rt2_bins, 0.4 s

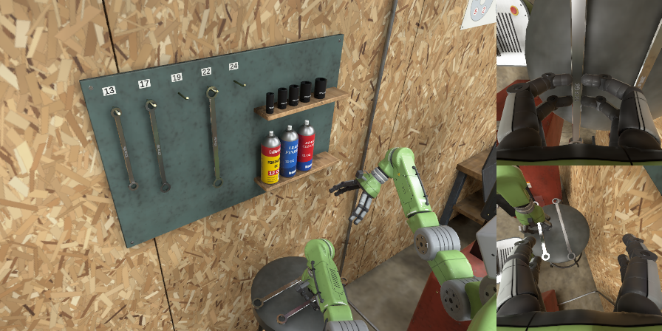R 648 -280 1066, 27 64 -72, 95 -27 12, 126, tips 18 -74 147, 18 74 147, -18 74 147, -18 -74 147. L 541 -65 794, 0 0 -100, 100 0 0, 10, tips 18 10 129, 18 -17 129, -18 -17 129, -18 10 129. Camera -1 543 1885, 71 -45 -54, -54 -84 -1

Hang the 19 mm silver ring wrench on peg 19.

0 128 128 128 128 128 128 0 128 128 128 128 128 128 128 128 128 128 128 128 128 129 135 128 128 128 255 128 127 127 128 128 128 128 128 128 128 128 127
